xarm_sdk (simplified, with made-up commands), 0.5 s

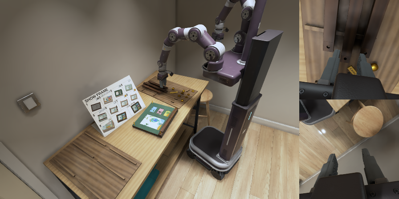R 314 -268 317, 1 0 -100, 98 -18 1, 50. L 475 259 79, 0 1 -100, 14 -99 -1, 36. Base. Camera -460 1101 870, 65 -47 -60, -64 -77 -9
right.set_servo_cartesian([314.2, -268.3, 317.0, 179.6, -0.2, 79.7])
right.set_gripper_position(456)
left.set_servo_cartesian([475.2, 259.5, 79.4, -179.7, -0.1, 8.0])
left.set_gripper_position(327)
base.move(0.0, 0.0, 0.0)

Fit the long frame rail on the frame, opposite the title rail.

right.set_servo_cartesian([314.3, -268.3, 316.9, 179.6, -0.2, 79.7])
left.set_servo_cartesian([513.0, 267.4, 72.5, -179.7, -0.1, 8.5])
